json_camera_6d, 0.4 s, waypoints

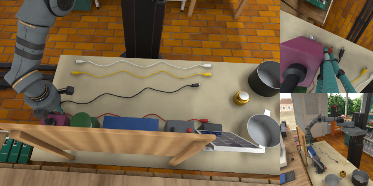R -333 86 803, -4 44 90, -89 -43 16, 19. Base. Camera 776, 0 -44 -90
{"arm": {"position": [-0.333, 0.086, 0.803], "rotation": [-0.456, 0.792, -0.406, -0.889, -0.427, 0.164], "gripper": 0.019}, "base": [0.000, 0.000, 0.000]}

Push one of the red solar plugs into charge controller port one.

{"arm": {"position": [-0.304, 0.063, 0.761], "rotation": [-0.285, 0.855, -0.434, -0.958, -0.275, 0.086], "gripper": 0.000}, "base": [0.000, 0.000, 0.000]}
